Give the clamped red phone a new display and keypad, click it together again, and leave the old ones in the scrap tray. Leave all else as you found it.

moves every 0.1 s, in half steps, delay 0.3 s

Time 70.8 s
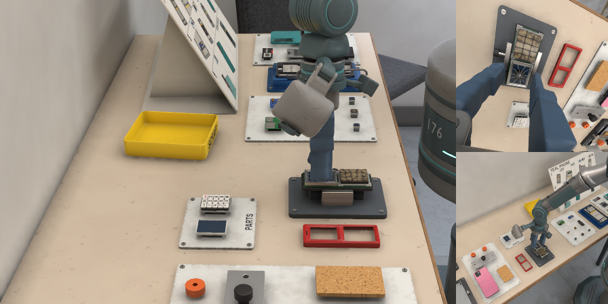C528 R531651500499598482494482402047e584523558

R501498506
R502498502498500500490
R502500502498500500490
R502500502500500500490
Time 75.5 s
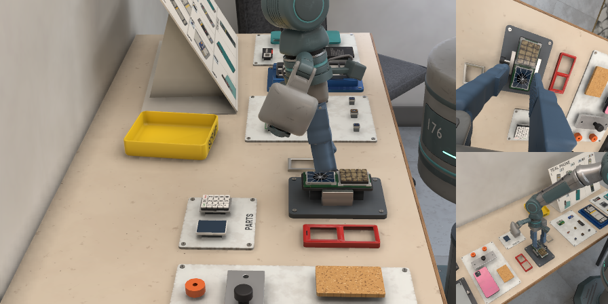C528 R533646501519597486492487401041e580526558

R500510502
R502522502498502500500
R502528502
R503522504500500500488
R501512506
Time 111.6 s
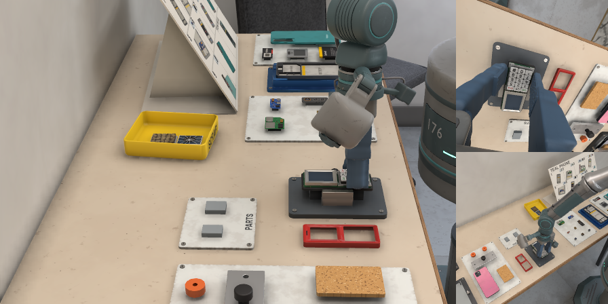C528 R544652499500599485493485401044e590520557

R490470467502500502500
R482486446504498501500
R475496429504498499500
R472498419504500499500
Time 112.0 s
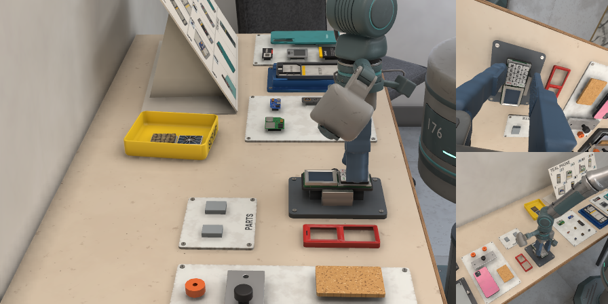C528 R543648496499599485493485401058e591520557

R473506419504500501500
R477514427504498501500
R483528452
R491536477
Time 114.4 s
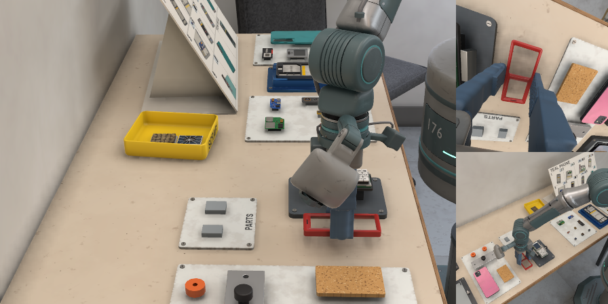C528 R535657473500600490494490401045e583536539

R501468510
R503444524
R505450556
R505476586
R505492600500500498500
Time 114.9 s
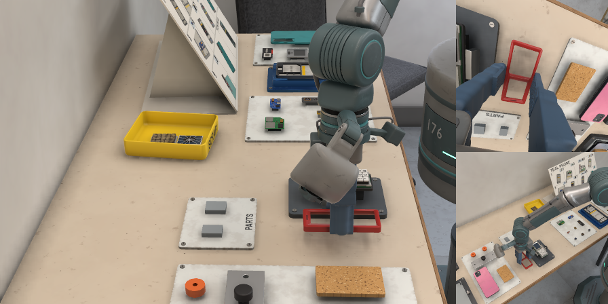C528 R535650476499599490494490401045e585533542

R507498598500500498500
R506506574
R505514548
R501518522
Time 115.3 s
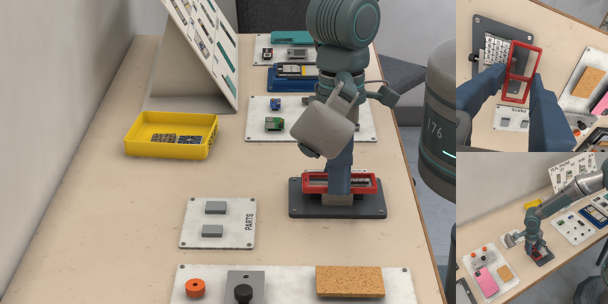C528 R536649494500599489494489401045e587523554

R501518508
R500510502
hold
hold
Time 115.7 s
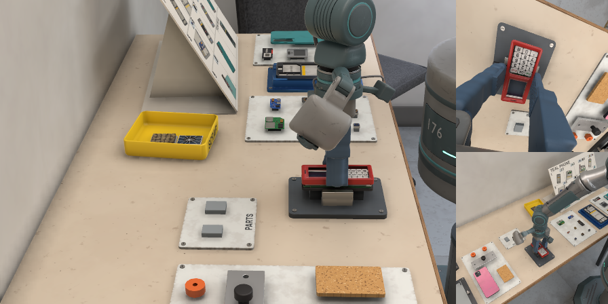C528 R537653500500599490494490401045e586523555

hold
R502510502
R502518502
R502528502
R502534502
R503534504
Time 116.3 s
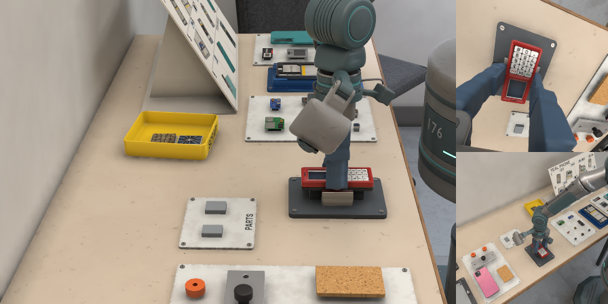C528 R537653500500600490494490401045e586524555

hold
R502524504
R502514504496500499500
R502504504
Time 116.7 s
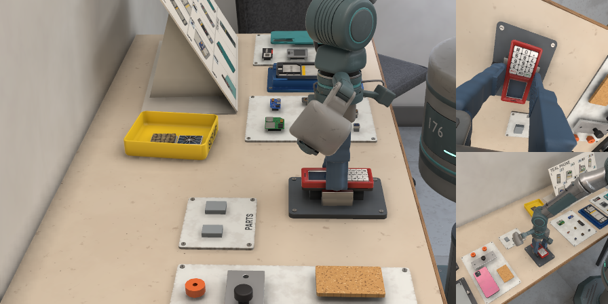C528 R537653500499600491494491401045e585524554

R502494504
R502492504
hold
hold
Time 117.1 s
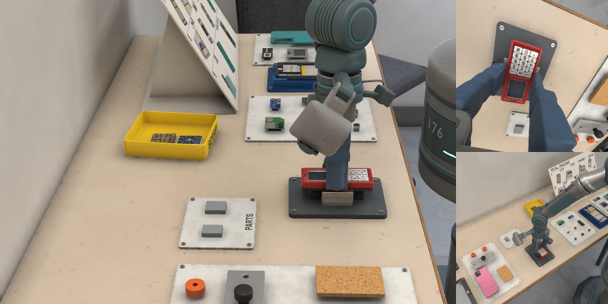C528 R537653500500600490494490401045e586523555

R502494502498500498513
R502496502
hold
R501494504498500498539
R500476502
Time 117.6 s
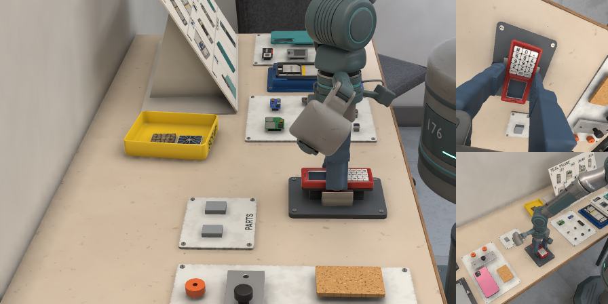C528 R537653500500600490494490401045e586523555

R500452500
R500426500
R502414500
R502408500
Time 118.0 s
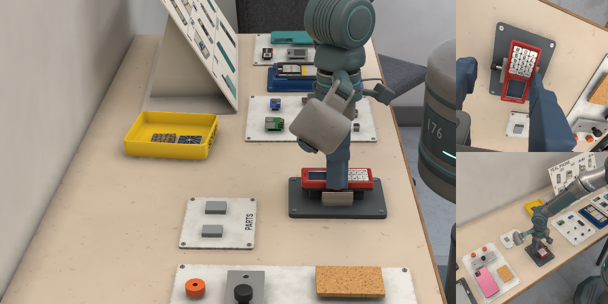C528 R537650500500599489494489401090e587521557

R500410502
R500426502500500500500
R500448502
R500472502
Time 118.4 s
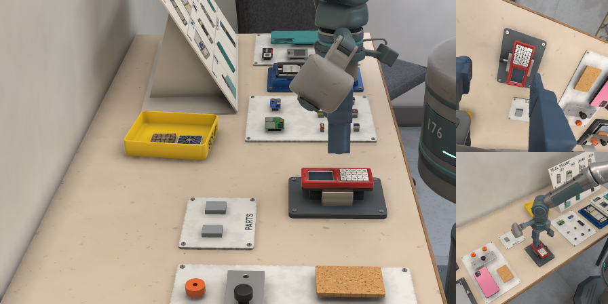C528 R537630499500599489494489401090e594515563

hold
hold
hold
hold
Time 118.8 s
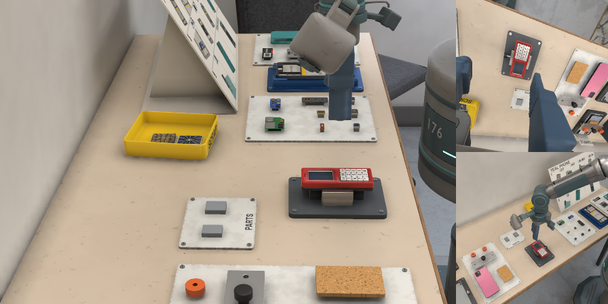C528 R537623499500599489494489401090e596513565

hold
hold
hold
hold
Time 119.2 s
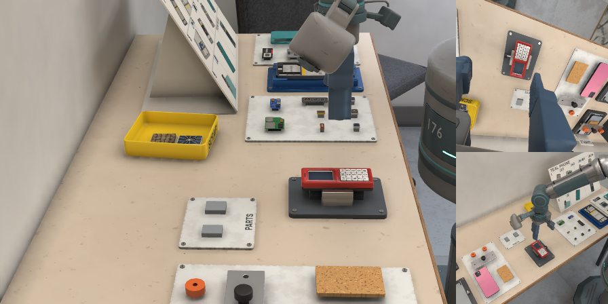C528 R537623499500599489494489401090e596514565

hold
hold
R500496502
hold
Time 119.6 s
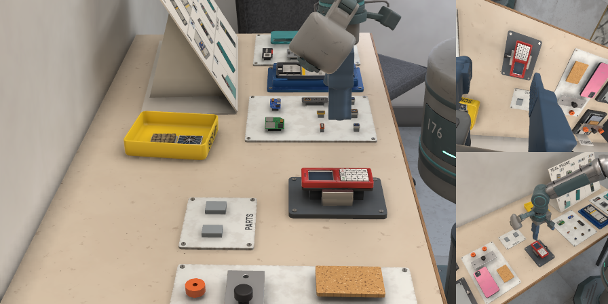C528 R537623499500599489494489401090e596514565

done
